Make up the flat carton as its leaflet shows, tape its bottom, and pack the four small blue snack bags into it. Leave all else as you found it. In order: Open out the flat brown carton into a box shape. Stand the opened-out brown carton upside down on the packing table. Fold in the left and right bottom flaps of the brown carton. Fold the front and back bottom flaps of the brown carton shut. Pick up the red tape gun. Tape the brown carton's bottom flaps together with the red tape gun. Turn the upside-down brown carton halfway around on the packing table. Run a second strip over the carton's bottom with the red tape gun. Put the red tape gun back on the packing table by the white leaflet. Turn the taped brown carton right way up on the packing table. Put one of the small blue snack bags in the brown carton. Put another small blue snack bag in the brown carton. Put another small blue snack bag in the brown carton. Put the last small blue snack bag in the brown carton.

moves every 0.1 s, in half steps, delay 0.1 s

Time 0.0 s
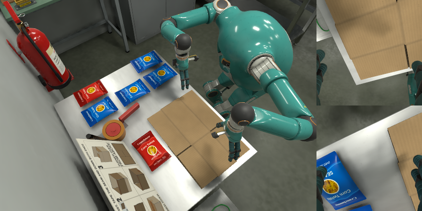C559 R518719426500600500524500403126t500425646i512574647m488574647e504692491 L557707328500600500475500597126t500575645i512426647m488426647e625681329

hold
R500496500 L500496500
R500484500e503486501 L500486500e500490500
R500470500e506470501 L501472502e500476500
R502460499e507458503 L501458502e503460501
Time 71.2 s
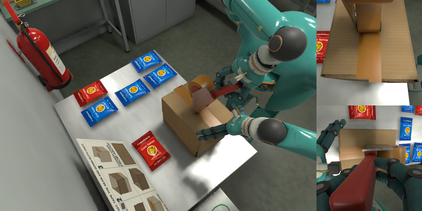C559 R542634345466592518444465575016t500483645i512515646m488516646e551594407 L548680336459574553581503558126t500601626i512399630m488399630e642634280

R455452559499500498500 L533486466511498502500t500488510i500513508m500513508
R448456573491500494500t500527485i500475488m500472487 L528496470510498501500t500488509i500512508m500512508
R439462581482500488500e442476604 L521502474512498499500t500488509i500511508m500511508
R434466582480498484500 L518508476513498501500t500490508i500512508m500512508e529506500
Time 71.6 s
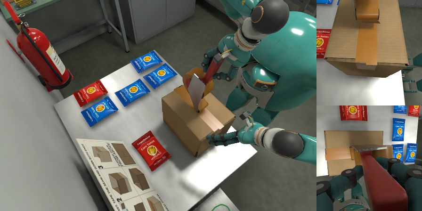C559 R531625359470595511442473577015t500485643i512517647m488518648e541589424 L554678329457569558580499560126t500587638i512414640m488414640e652636279

R430476575486484486500 L516512477513498501500t500489507i500513507m500513507
R426486566495466489500 L514514478513498501500t500487505i500513505m500513505
R417502555504448492500 L512518482514498500500t500488502i500512502m500512502
R411508547509436496500 L509518484516498502500i500512501m500512501
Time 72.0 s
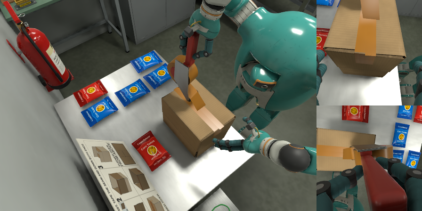C559 R514623374479598500423483562015t500485643i512517647m488518648e529593444 L558681324455563564579494561124t500571646i512430647m488430647e657638279

R410512545512430497500t500526486i500474488m500472486 L510518486514498503500i500512500m500512500
R412510544512428497500e470530534 L510518486514496503500t500498500i500511500m500512500
R410510545511428498500e477524530 L510518486513496501500t500491500i500511500m500511500
R411514543512428499500 L508518487513498501500t500490500i500511500m500512500
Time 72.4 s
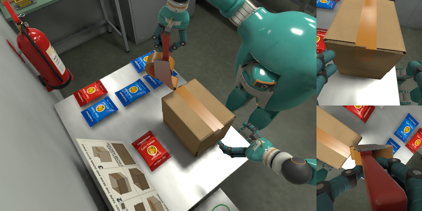C559 R495625384482598496402483513015t500485643i512517647m488518648e521599452 L559684321452555569578489562104t500566646i512444647m488445647e661641279

R417528531510428501500 L506520491514498500500t500490500i500511500m500511500
R425536521508428502500 L504518495513498501500t500491500i500504500m500505500
R427542517508426502500 L503518498513498501500t500491500i500504500m500504500
R426544515507426503500 L503516498513498501500t500491500i500503500
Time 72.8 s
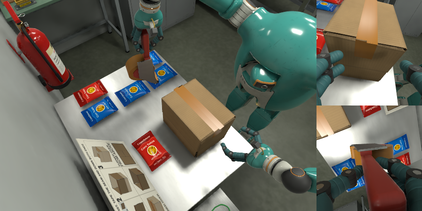C559 R477633390485599494410484459015t500485643i512517647m488518648e516607454 L561688320451548573577484562082t500553646i512453647m488454647e662645279

R428544514507428503500 L502516496511498502500t500500501m500503500
R428544514508428504500t500525487i500474487m500471486e486528493 L502518496511496502500t500490500i500512499m500511499
R428544514507426503500e489526483 L502518496513496501500t500496500i500501500m500501500
R432546514507426503500e487528477 L503518498513498501500t500499499i500499500e502526499
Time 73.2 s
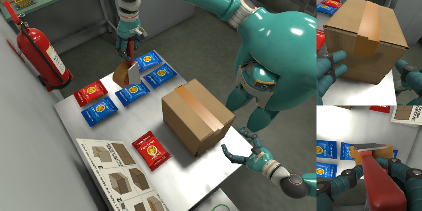C559 R461644393488599491445486418015t500485643i512517647m488517648e512614451 L561692319449540576575479562067t500545646i512461646m488461646e663648278

R449548503505428504500e486530483 L502518499513498501500t500500499i500495500m500495500e503530501
R470554491504428507500e487530492 L502520499513498501500e502530499
R485556481503426508500e486530500 L500520500513498501500t500499500e503530501
R491554479502426506500e488530501 L499518503511498502500e500530500
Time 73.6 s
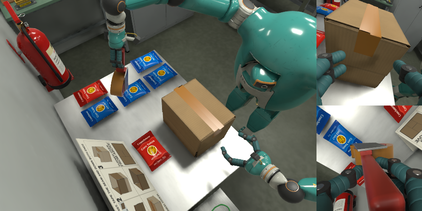C559 R453656392491599488496488401015t500485643i512517647m488517648e509621449 L561696319447532578575474561072t500545645i512456646m488456646e663655278

R493556478502428506500e489532498 L499520503511498502500e501536502
R493558478502428506500e489532495 L498520501513498501500e505542504
R494556477500428507500e492530491 L498520501513498501500e504542502
R494562480498430508500e491534497 L499522503513498501500e504544502
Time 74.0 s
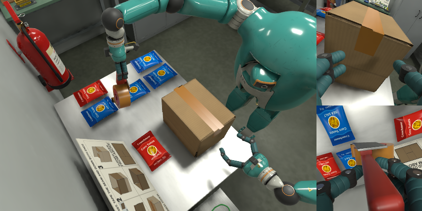C559 R451669387494599485549490413015t500485644i512517647m488517648e507628447 L561700320446525580574470560072t500545645i512456646m488456646e663663279

R493566483492446517500e488534537 L498522501514496503500e504548507
R493576490482466527500e487538578 L498528504516496502500e504556509
R496584498472484533500e493542608 L496532508516496502500e502562513
R498588501466494535500e500542613 L494532509517496503500e501564516
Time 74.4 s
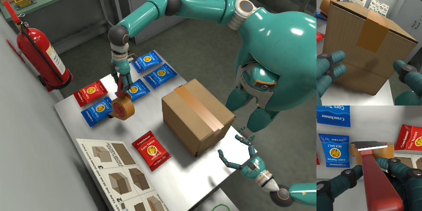C559 R450686384482594472573494432015t500485644i512516647m488517648e504637460 L560706321443515581573464558072t500545645i512456646m488456646e664675281

R500588500466498532500t500525488m500471485e506540592 L494530509517496503500e499562517
R498588497470500527500e504540564 L492528510516498502500e498558518
R497588495476500521500e503542541 L492522510512498499500e498548518
R496598498482498517500e501546523 L494520509510498501500e498538516
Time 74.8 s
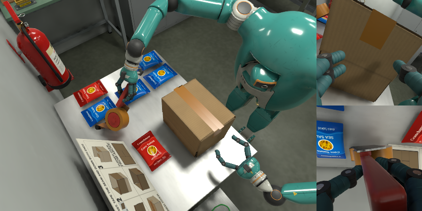C559 R448705383463581453575496434015t500484644i512516647m488517647e505646475 L559712323442505581573459555072t500545645i512456646m488456646e663687284

R496596498487498513500 L494512506508498502500e499530513
R499596498491498511500 L494512506506498501500e499528513
R498584497492498510500 L494508506504498499500e498524511
R499576498493500507500 L494506506e498520511
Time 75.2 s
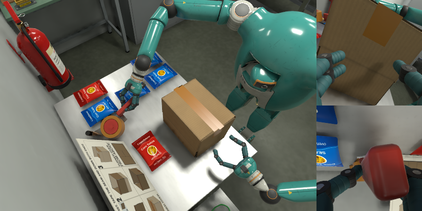C559 R447725382456572447576499436016t500484644i512516647m488516647e505656475 L557714324440501580572457554072t500545645i512456646m488456646e663693287

R500570500496500505500 L494506509503500501500e497520509
R500554500498500504500 L492504510e496516508
R503536501t500527486m500474487 L496504508500500500500e498510504
Rm500476489 Le501502502
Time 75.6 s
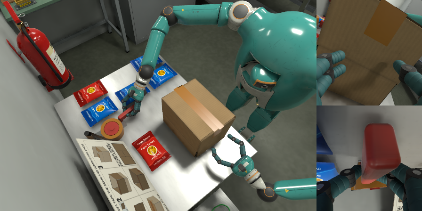C559 R447736382453569445576500435016t500482645i512516647m488514645e505665475 L556715326440500580572456554072t500545645i512456646m488456646e662697289

hold
hold
hold
hold
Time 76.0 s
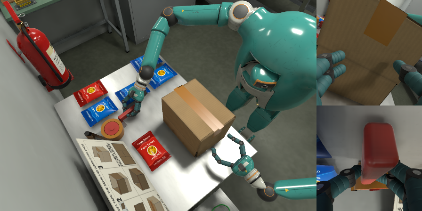C559 R447736382453569445576500435016t500482645i512516647m488514645e505665475 L556715326440500580572456554072t500545645i512456646m488456646e662697289

L499498498
L501496497
Ri500474487m500478490
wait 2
Rt500518492i500484493m500486495
Rt500503499i500497499m500497499
Rt500499500i500501500m500501500
Rt500498500i500503500m500503500
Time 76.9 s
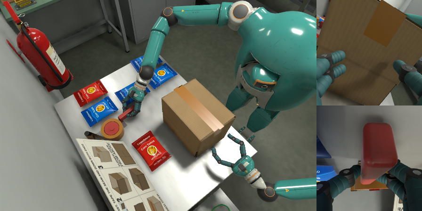C559 R447737382453569445576500435019t500480645i512517647m488515645e505665475 L556715326440500580572456554072t500545645i512456646m488456646e663697289

Rt500498500i500504500m500504500
Rt500495500i500508500m500506501
Rt500485500i500515500m500515501
Rt500478499i500521499m500523501
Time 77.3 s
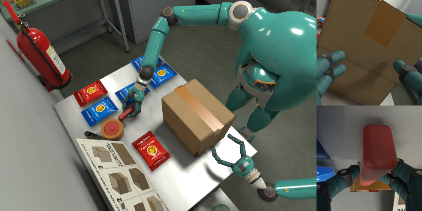C559 R448737382454569445577500436033t500473646i512525647m488522646e505665474 L556715326440500580572456554072t500545645i512456646m488456646e663697289

Rt500481500i500519500m500522501
Rt500489500
Ri500506500m500507500
Rt500499500
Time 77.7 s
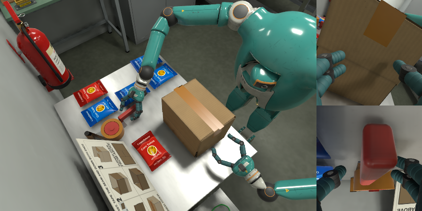C559 R448737382454569445577500436072t500455646i512544647m488543647e505665474 L556715326440500580572456554072t500545645i512456646m488456646e663697289

hold
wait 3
R500490500503498498500
R498462501513492491500e493456490
R499438503520486487500e493444490
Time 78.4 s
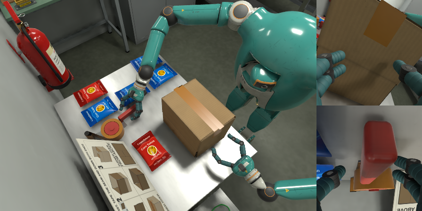C559 R447733383457573447578501437072t500455646i512544647m488544647e504660474 L556715326440500580572456554072t500545645i512456646m488456646e663697289

R512430507523478485500e498450497
R526432514522468483500e501458502
R550440529517454486500
R572452543513440491500 L500502500
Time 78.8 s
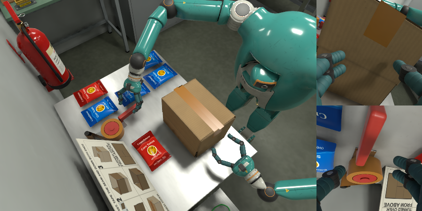C559 R454719386477584451591500458072t500455645i512544647m488544647e505651476 L556715326440500580572456554072t500545645i512456646m488456646e663696289

R582460551512434492500
R585460549508434490500
R594478536491442482500
R601498526472452473500e520514552
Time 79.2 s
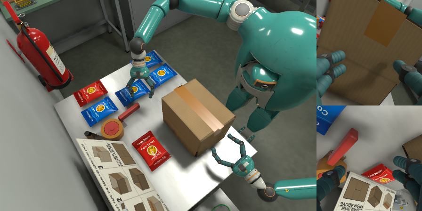C559 R473711395508586449600493503072t500455645i512544647m488544647e509648487 L556715326440500580572456554072t500545645i512456646m488456646e662697289

R604508520462458468500e520526549
R603508514457464464500e518548541
R581510506456476459500e515574526
R555518500459486453500e512600511
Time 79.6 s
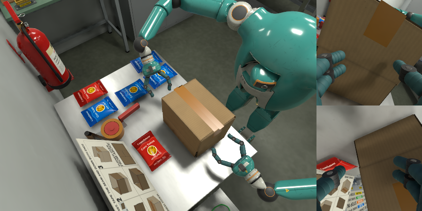C559 R495712398542561433591474533072t500455645i512544647m488544647e513658496 L556715326440500580572456554072t500545645i512456646m488456646e663697289

R534516497458496448500e516618499
R526522492460500443500e524632489
R522516490460502443500e533636478
R522520490463502448500e539630472
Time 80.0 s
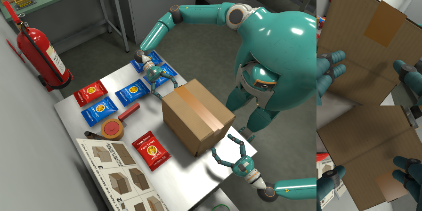C559 R502714396559517421575453546072t500455645i512544647m488544647e517685494 L556715326440500580572456554072t500545645i512456646m488456646e662697289

R514512496478502467500e530580480
hold
R502500499
R502506499500500500500
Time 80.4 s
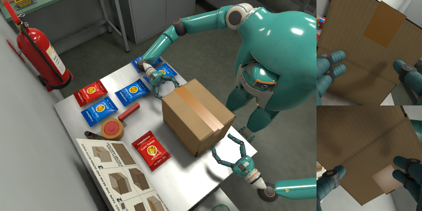C559 R504715395560500420568447551072t500455645i512544647m488544647e521695491 L556715326440500580572456554072t500545645i512456646m488456646e662696289

hold
R502500496 L497500502
R519500478e509518496 L482504517e486522512
R535498462e517534493 L468506531e476538521
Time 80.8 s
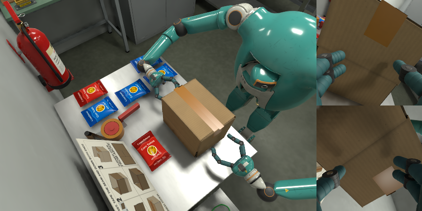C559 R505715393560500420568447551072t500455645i512544647m488544647e522697490 L555715327440500580572456553072t500545645i512456646m488456646e661698290

R531492467e516528494 L473496528e479530516
R516478480501502497500e507512500 L484480515501500497500e491510504
R511460488510500486500e504504502 L492460513508500487500
R512450489520498472500m500501500e503502501 L493448514520502472500m500499501
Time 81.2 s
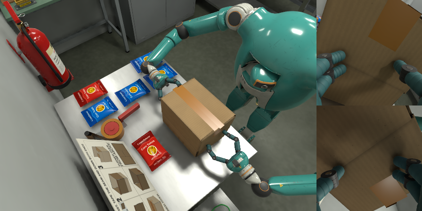C559 R508711390558500419567443548074t500453645i512544647m488544646e524700491 L551712330440501580570451552073t500546645i512456646m488457646e659701291

R512454489529498457500t500503500e502506496 L494452513532502457500
R511470488538498446500e504512492 L494468513539500447500t500499501i500499501m500498501
R509482489542498441500t500503501e507518488 L494480513543500442500
R512488489544498440500t500503501m500501501e509522484 L494488513544502440500t500498501
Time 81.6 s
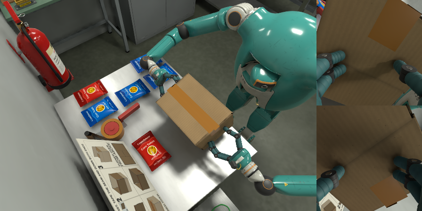C559 R508704390558500419539412528074t500453645i512544646m488544646e526701491 L551704330440500580545418534072t500546645i512456646m488456646e659692286

R512494489543498438500e505514489 L494494513544502440500
R511496488541498439500t500504501e500506493 L494494513542502441500
R511498488541498439500e498502494 L493498514544502440500
R512500489541498439500e500504493 L493500514544502440500t500499500
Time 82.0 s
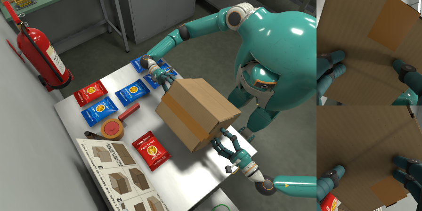C559 R508703390558501419496400496074t500453646i512544647m488544646e526703491 L551704330440500580503400503072t500545646i512455646m488456646e658686283

R511502488541498439500t500505500e500504493 L496502515542502441500m500499501
R511504488541498439500e499508491 L496506515544502440500
R511504488541498439500e500506493 L493506514544502440500
R511502488541498439500e502508492 L493504514544502440500
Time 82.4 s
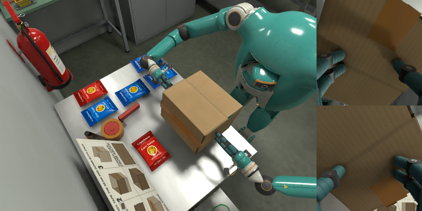C559 R508704390559501419454418466074t500454645i512545647m488544647e526703490 L551705330440500580461413471072t500545645i512455647m488456647e657681281

R511502488541498439500t500505500e500506493 L493504514544502440500
R511506488541500439500e503508493 L496506515544502440500
R511508488541500439500t500505501e503508493 L496508515544504440500t500499501
R510512486541500439500e503510491 L494514516544504440500m500498500
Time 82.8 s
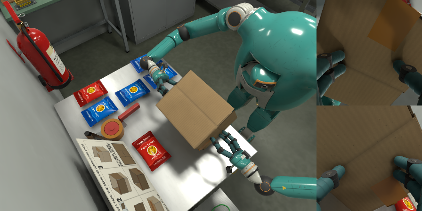C559 R508706390559501419426461445074t500454645i512545647m488545647e526703490 L551706330440500580430451447072t500546645i512456647m488456647e654677280

R510518486542500441500e503510491 L494518516544504440500t500499501
R510518486542500441500t500506501e500504493 L494516516544504440500
R510524486541500439500e503510491 L495524518544504440500
R511532488542500441500t500506500i500499500e503512491 L495532518545504441500
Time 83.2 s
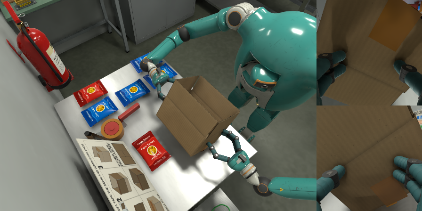C559 R508710390559501420420515441074t500454646i512545647m488545647e527704489 L551711329439501579421505439073t500547646i512457647m488456647e652675280

R510540486538500446500e507518486 L495538518541504446500t500497500
R510546486532500455500i500498500e509524482 L494542516533506456500i500498501
R510546486518500473500 L492542517521506474500
R510540486 L492534517i500497501m500498500
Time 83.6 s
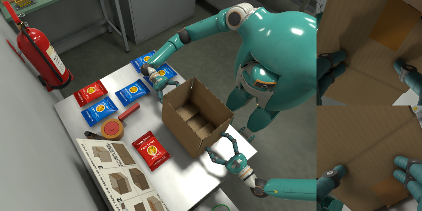C559 R509720390560500420431552449074t500455646i512546646m488545646e528707487 L551721329439501580428543445073t500547645i512457647m488455647e647678280

R510522486i500497500m500499501 L493516519t500496501
R511514488502500499500 L496508519m500501500
hold
Li500499500
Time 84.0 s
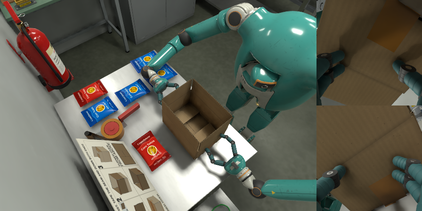C559 R508722390559500419432553450071t500455646i512543646m488543646e528708485 L551723329439501579428543445073t500545645i512455647m488455647e647680281

R511506491t500501500i500504500m500506501 L497502517t500503501i500495500m500496500
R497502507t500491500i500513500m500516500 L507498503t500514501i500485499m500488500
R482494524499498503500t500483500i500517500m500525499 L520490487t500522500i500478499m500484500
R468470535498486518500t500484500m500518499 L535480477t500518499i500487499
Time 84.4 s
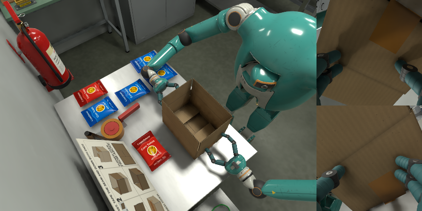C559 R507722392560500420432552449091t500447646i512554647m488557647e528708486 L553722328440500580428543446096t500557647i512441647m488445647e648679281

R467446537495470537500m500506500 L549472480t500507499i500497500
R468432535496458548500m500498500 L558468486t500499499
R468430535495454554500 L558468490
R464442533495452554500i500501500 L554468491
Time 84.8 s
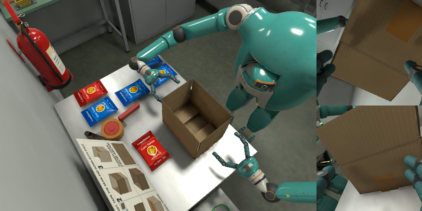C559 R500709401576521438435527429106t500438646i512560647m488562647e516694480 L565716325441500581428543446107t500562645i512438647m488439647e659671279

R459462532495452554500m500499500e449422445 L548472492i500501500
R454478533496452555500e455414451 L542476494
R452490532496452555500e463404462 L539478493
R452496532495452554500e470402472 L537478495
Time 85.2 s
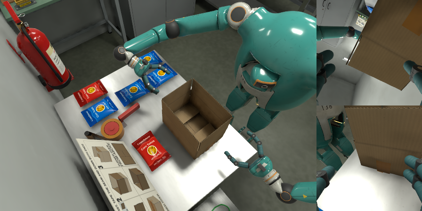C559 R490704408579551466459502409106t500438646i512561647m488561647e506676470 L574710324441500581428544447106t500562645i512439647m488439647e667664279

R450496533495452554500e481416482 L537480495
R452494532494452557500e489428495 L536480496
R453498531494452557500e495434511 L534480497
R457510526493452555500e500452522 L529482497
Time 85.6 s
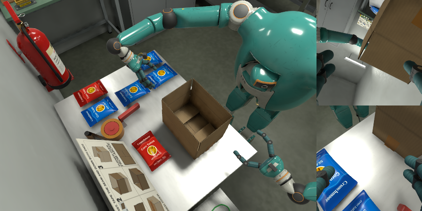C559 R479704416559580488497488401106t500438646i512561647m488561647e504659468 L582705323441500581427543447106t500562645i512439647m488439647e673657280

R463524520495452554500e504474531 L524486496
R464524514493452555500 L521488496
R464524514493452555500 L522488497
R466526518493454555500 L522488497
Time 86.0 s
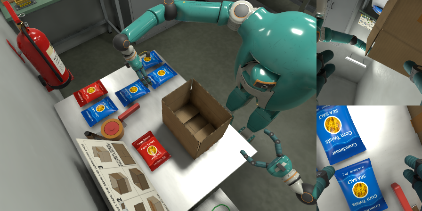C559 R470710420524597500537491408106t500438646i512561647m488561647e505654476 L587702322441500581428544447106t500562645i512439647m488439647e677653282

R468526517494458552500 L519488497
R479514509497474531500 L512492499
R494504502499490510500 L503498501
hold
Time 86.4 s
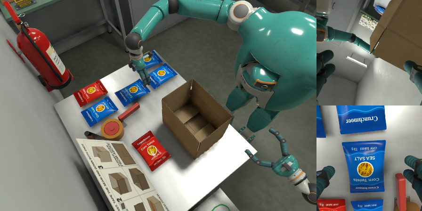C559 R465713423500600500557500418106t500438646i512561647m488561647e507653484 L590700322441500581427543447106t500562645i512439647m488439647e679650282

hold
hold
hold
R499502503
hold
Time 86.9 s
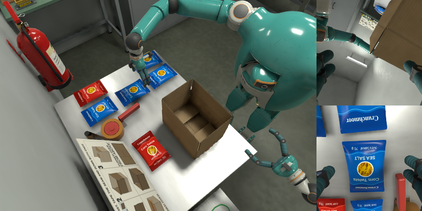C559 R465713423500600500557500418106t500438646i512561647m488561647e507653484 L590701322441500581427544447106t500562645i512439647m488439647e679651282

R501502502
hold
hold
hold
B504498500
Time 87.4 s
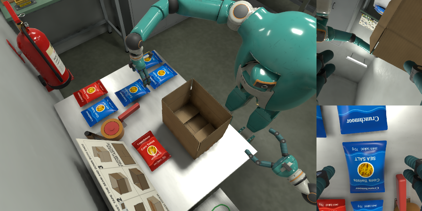C559 R465713423500600500557500418106t500438646i512561647m488561647e507654484 L590701322441500581427544447106t500562645i512439647m488439647e679651282

B514494500
B526489500
B530487500
B523490500
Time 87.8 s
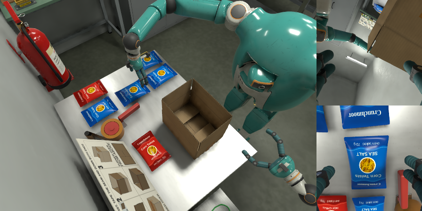C559 R458713422500600500557500418106t500438646i512561647m488561647e498653482 L582701320441500581427543447106t500562645i512439647m488439647e669651280

B510496500
hold
hold
R500500500
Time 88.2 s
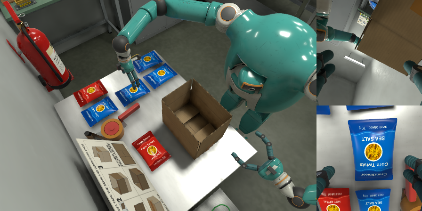C559 R453713421500600500557500418106t500438646i512561647m488561647e495653482 L578700319441500581427543447106t500562645i512439647m488439647e666651280

hold
hold
hold
R499530496t500498500i500502500m500502500
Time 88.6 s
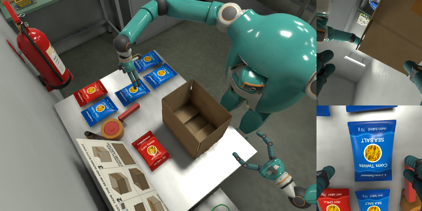C559 R453714421500600500557500418106t500438646i512561647m488561647e495654482 L577701319441500581427544447106t500562645i512439647m488439647e667651280

R493562490t500491500i500510500m500509500
R491576487500502500500t500491500m500509500
R494570487
R497564492
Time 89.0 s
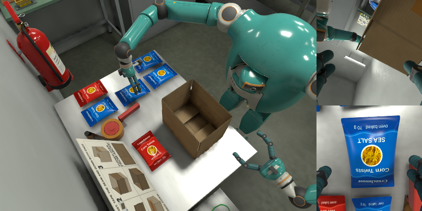C559 R451726419500600500556500417123t500429646i512570647m488570646e494661478 L577701319441500581427544447106t500562645i512439647m488439647e666651280

R498556497
R499550498
R500544500
R502526499
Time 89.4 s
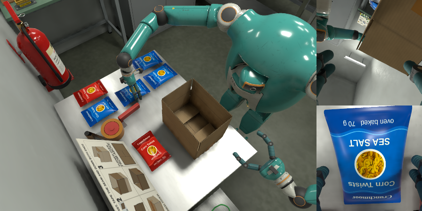C559 R451738418500600500556500417125t500428646i512571647m488570646e494666476 L577701319441500581427544447106t500562645i512439647m488439647e666651280

R500508500
hold
hold
R500500500
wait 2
R501500497
hold
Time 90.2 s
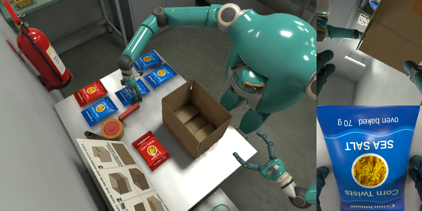C559 R451740418500600500556500417125t500428646i512571647m488570646e494667476 L578701319441500581427544447106t500562645i512439647m488439647e666651280

hold
hold
Rt500509500i500491500m500491500
Rt500513500i500488500m500488500
Ri500488500m500488500
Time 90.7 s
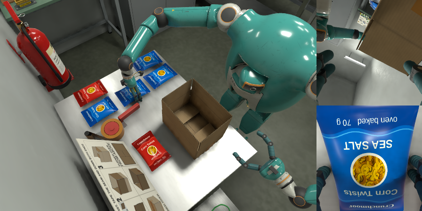C559 R451740417500600500556500417109t500436646i512563647m488563647e494667476 L578701319441500581427544447106t500562645i512439647m488439647e666651280

Rt500507500i500489500m500489500
Rt500505500i500488500m500488500
Rt500505500i500489500m500490500
Rt500506500i500495500m500495500
